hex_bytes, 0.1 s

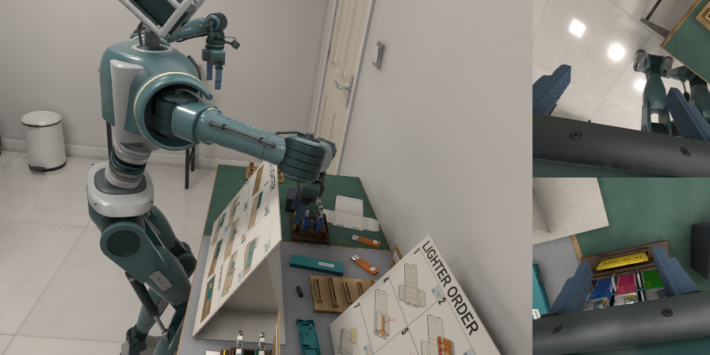R 157 649 1054, -21 98 -1, 1 1 100, 70. L -151 427 1565, 0 100 0, 36 0 -93, 110. Base. Camera 708, 5 46 89, 99 -11 0

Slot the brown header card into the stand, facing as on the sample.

81F7F173C8017F07FF5B7800800800800800800000800800800
